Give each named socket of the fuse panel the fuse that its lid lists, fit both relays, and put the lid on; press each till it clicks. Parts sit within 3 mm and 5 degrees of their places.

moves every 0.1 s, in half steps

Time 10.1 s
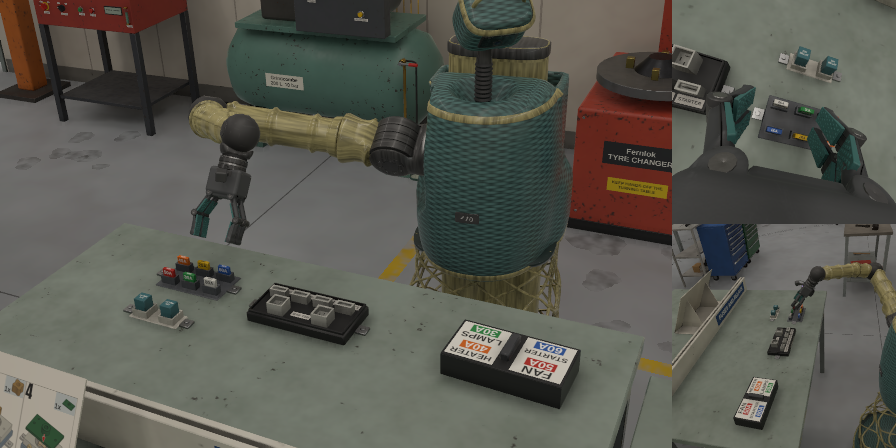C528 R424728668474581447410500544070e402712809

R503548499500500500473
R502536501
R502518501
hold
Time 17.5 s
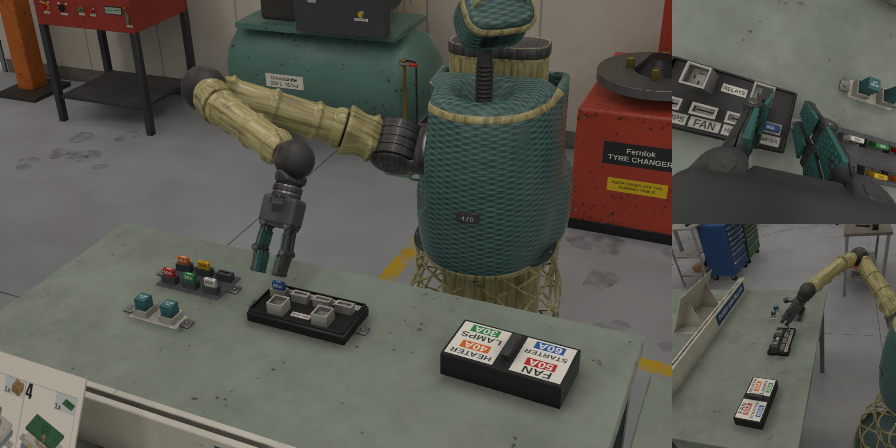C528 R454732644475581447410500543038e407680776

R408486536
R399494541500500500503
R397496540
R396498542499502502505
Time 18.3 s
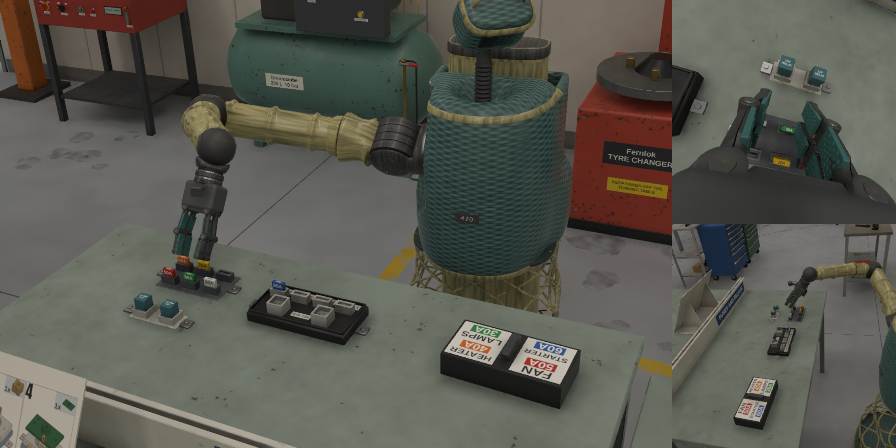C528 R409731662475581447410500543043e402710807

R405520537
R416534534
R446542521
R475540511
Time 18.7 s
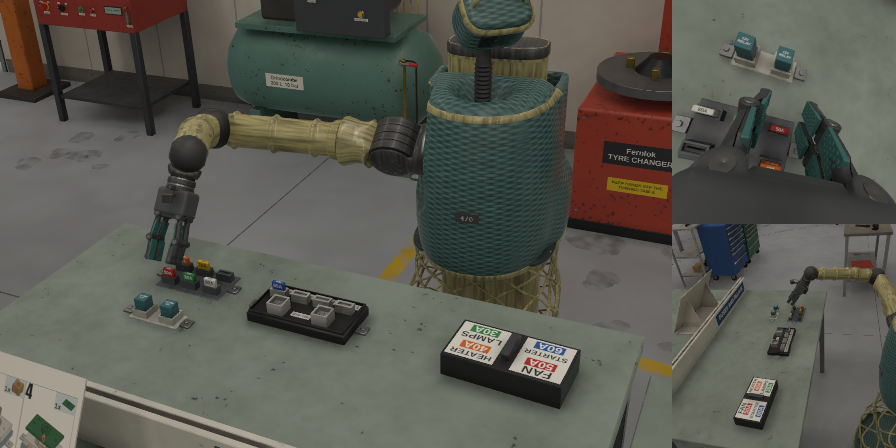C528 R394738668475581447410500543043e403722814

R495524502
hold
hold
R504496500500500500500
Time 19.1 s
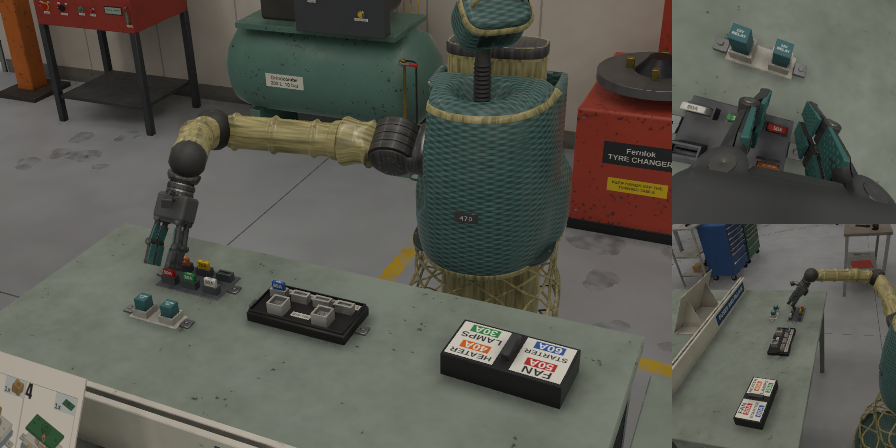C528 R393740668474581447410500543043e403724815

hold
hold
hold
hold
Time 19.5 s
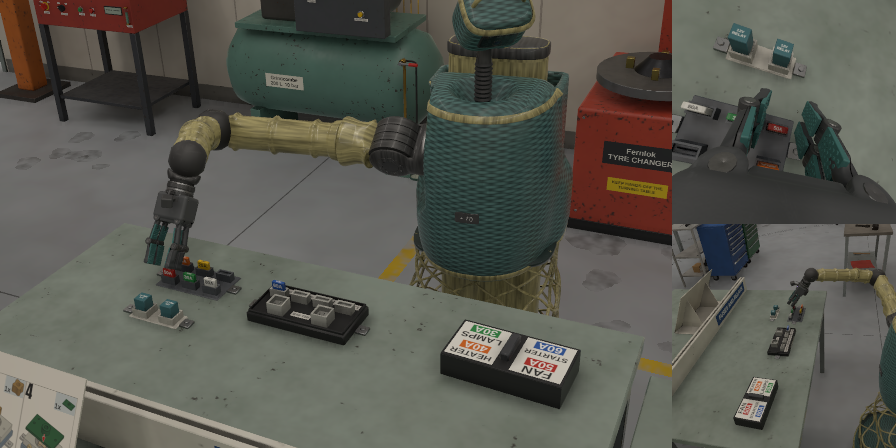C528 R393740668474581447410500543043e403724815

R501506498
R503514499500500500495
R502518501
R500516500500500500497
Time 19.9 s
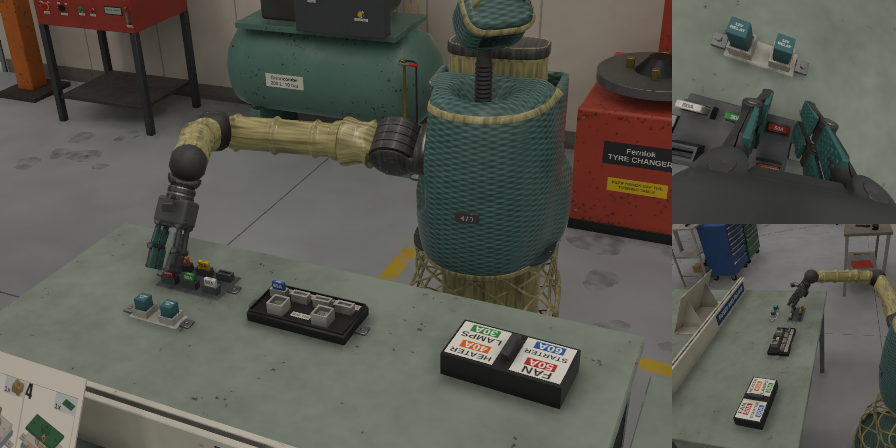C528 R393743668475581447410500543035e403725816

R500510500
R503506499
hold
hold
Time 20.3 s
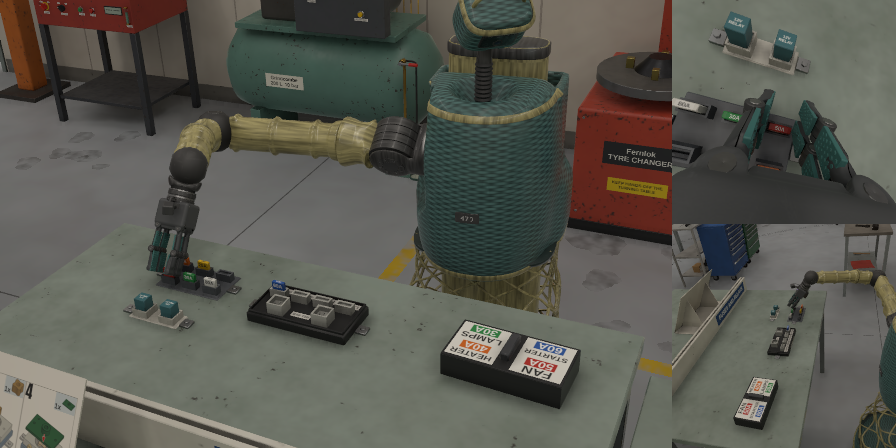C528 R393744668475581447410500543035e403726816

R500498500500500500465
hold
hold
hold
hold
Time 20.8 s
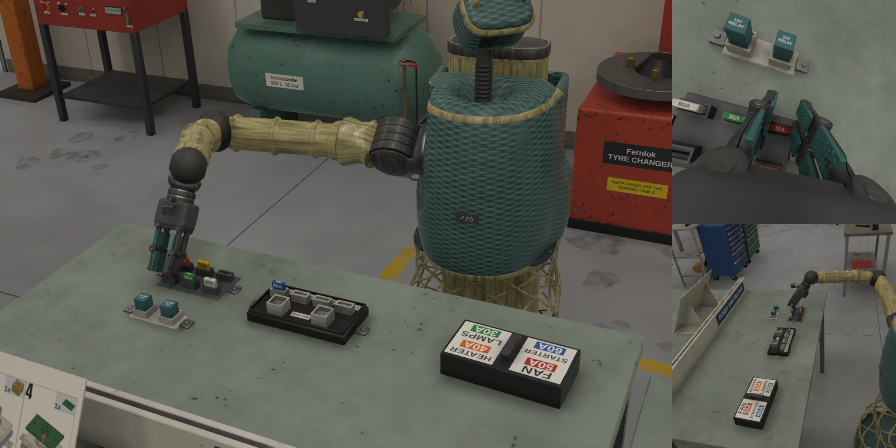C528 R393744668475581447410500543028e403726816

hold
R500478500
R503454499
R515430496
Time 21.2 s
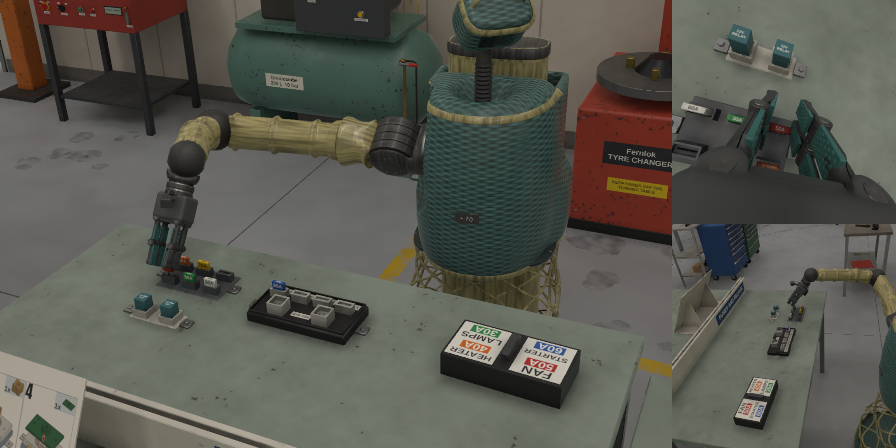C528 R393738668475581447410501543028e403724815

R532418488
R558428474
R583448464
R599468458
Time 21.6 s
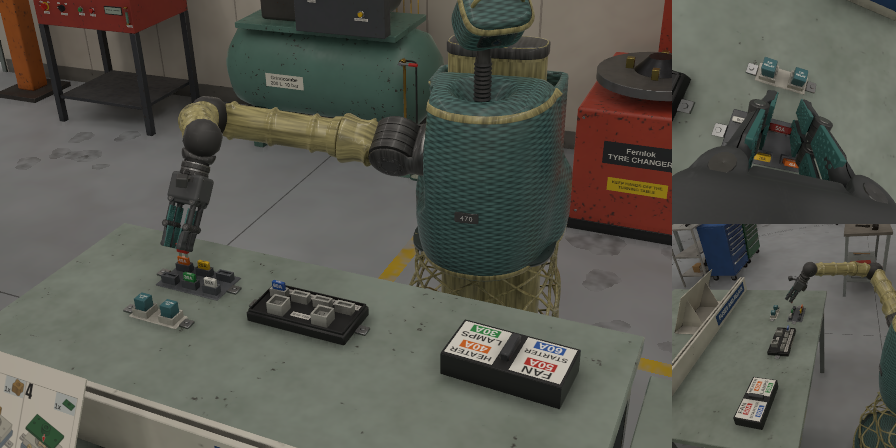C528 R404726663474581447410500544028e402712809

R602484457e500438453
R602496457e500442452
R599502458e504440444
R602500457
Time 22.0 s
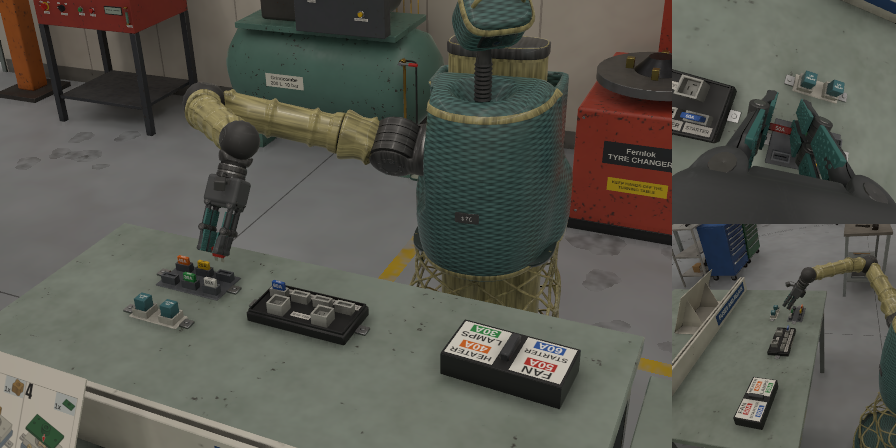C528 R428724653474581447410500544028e403698797

R604496456
R604498458
R601500459
R601500459
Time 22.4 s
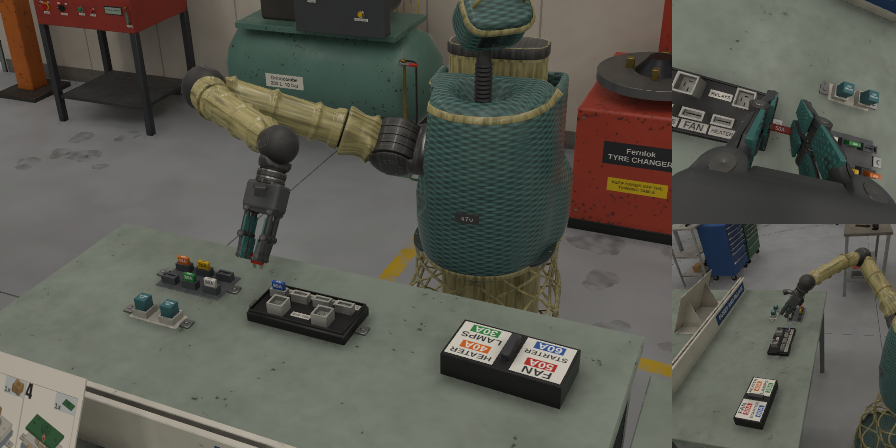C528 R450724644474581447410500544028e406682782

R604498458
R604502458e532440413
R600506456e532448413
R591520461
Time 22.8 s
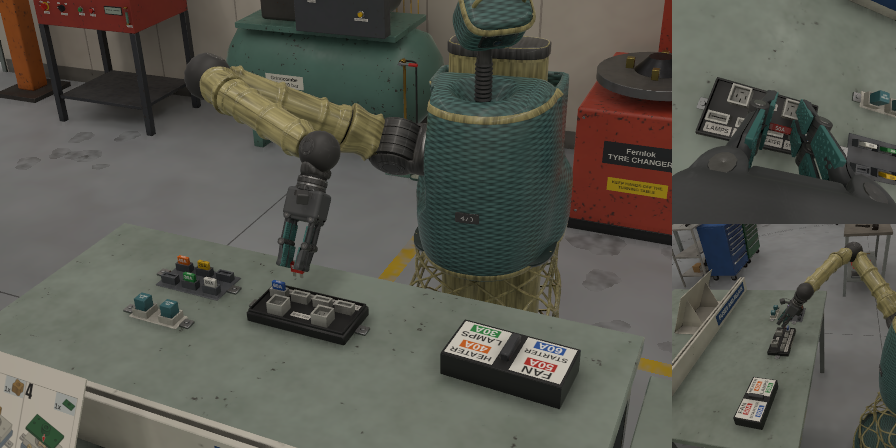C528 R472725635474581447410500544028e413668763

R580532467
R554540479
R527538490
R508524497
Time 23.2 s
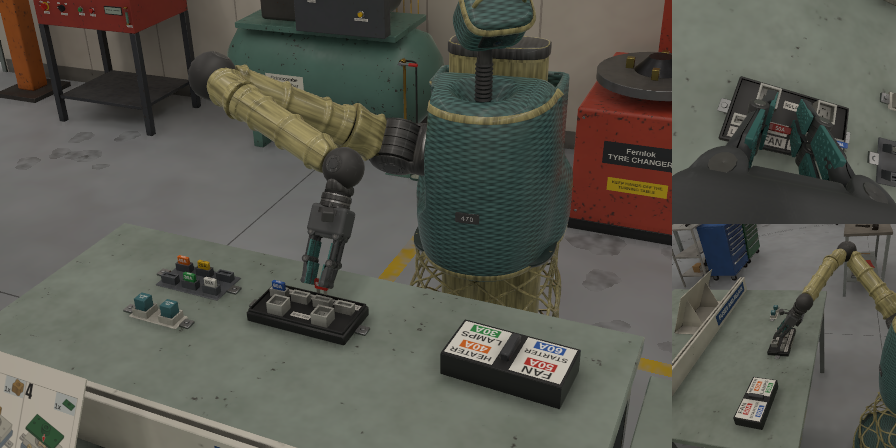C528 R482733631475581447410500543028e418663751

hold
hold
hold
hold
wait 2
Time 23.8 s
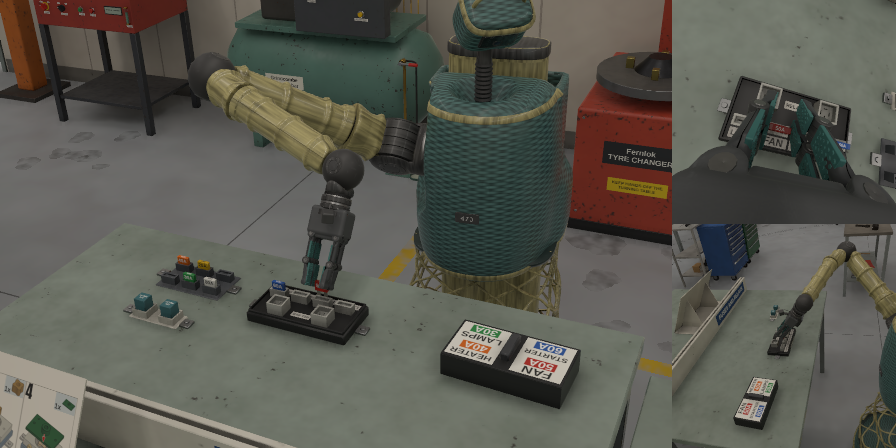C528 R482734631475581447410500543028e418664750

R500504500
R500508500
R500512500
R500514500
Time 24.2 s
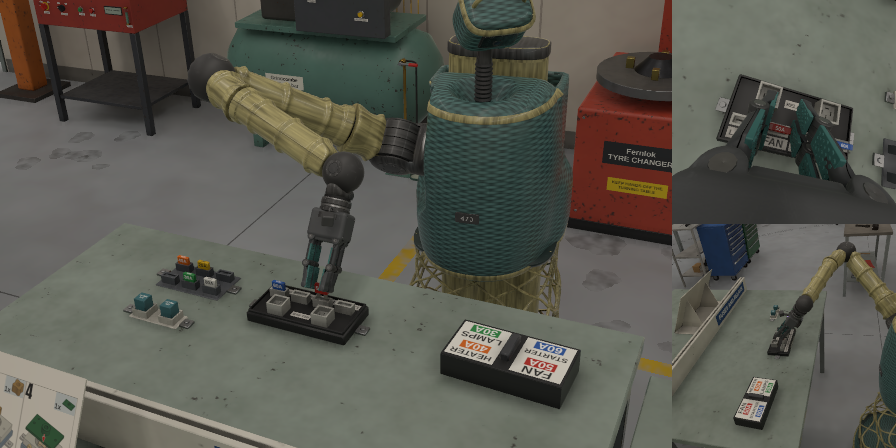C528 R482736631475581447410500543028e418664750

R500516500
R500518500
hold
R500506500
R500506500500500500500
hold
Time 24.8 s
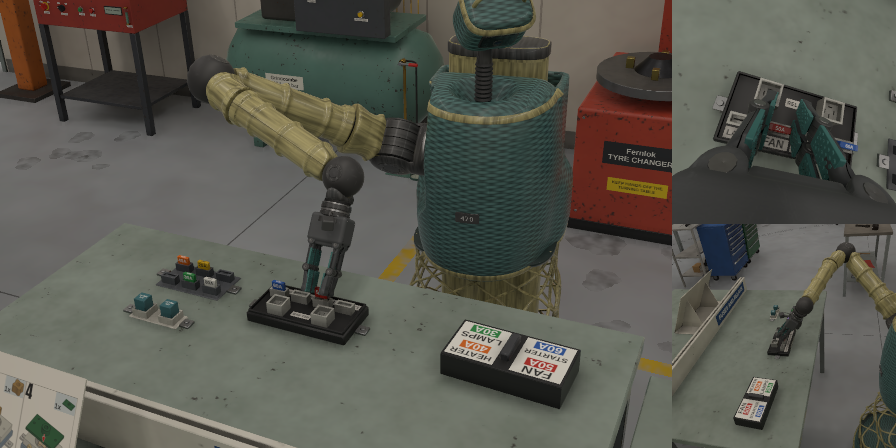C528 R481738631475581447410500543028e418665749

hold
R497514501
R495524502
R496532500
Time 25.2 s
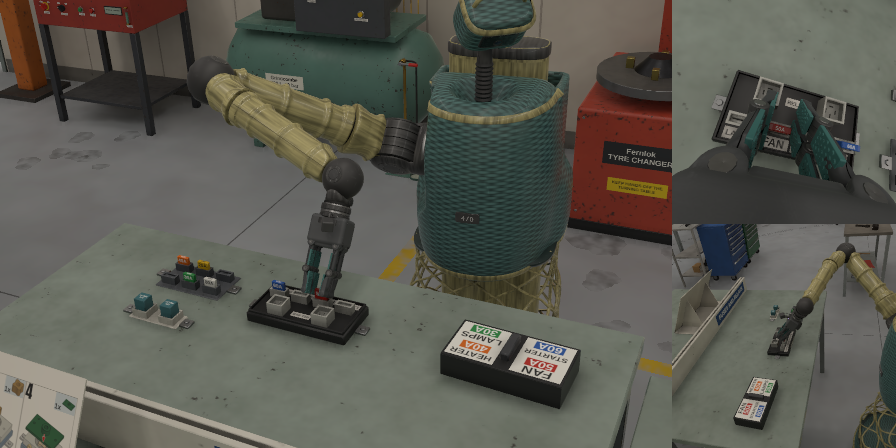C528 R481739631475580446410501543028e417666750

R497538496
R497540496
R497534496
R498512499
